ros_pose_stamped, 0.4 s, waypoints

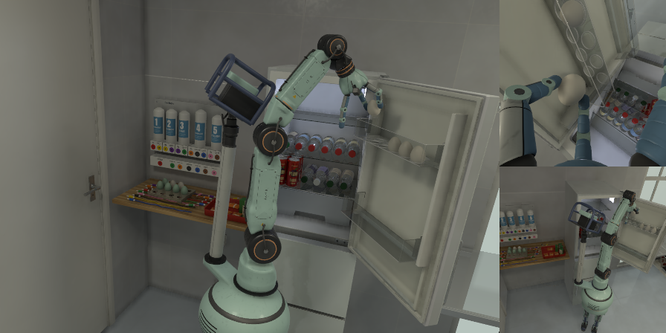R 313 -109 753, 62 -21 -75, -14 92 -37, 96, tips 0 -44 147, 97 56 127, -9 8 148. Base. Camera -752 -909 925, 56 77 -31, 82 -57 7
pose: {position: {x: 0.3131, y: -0.1086, z: 0.7527}, orientation: {x: -0.128, y: 0.927, z: -0.158, w: 0.315}}
gripper: {position: 0.0959}
thumb: {thumb_x: 0.0000, thumb_y: -0.0441, thumb_z: 0.1466}
index: {index_x: 0.0969, index_y: 0.0560, index_z: 0.1273}
middle: {middle_x: -0.0090, middle_y: 0.0075, middle_z: 0.1485}
base: {forward: 0.0000, left: 0.0000, turn_left: 0.000}

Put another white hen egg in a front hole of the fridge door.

pose: {position: {x: 0.3128, y: -0.1077, z: 0.7530}, orientation: {x: -0.129, y: 0.929, z: -0.158, w: 0.310}}
gripper: {position: 0.0817}
thumb: {thumb_x: 0.0000, thumb_y: -0.0342, thumb_z: 0.1448}
index: {index_x: 0.0976, index_y: 0.0564, index_z: 0.1265}
middle: {middle_x: -0.0054, middle_y: -0.0031, middle_z: 0.1444}
base: {forward: 0.0066, left: -0.0214, turn_left: -0.076}
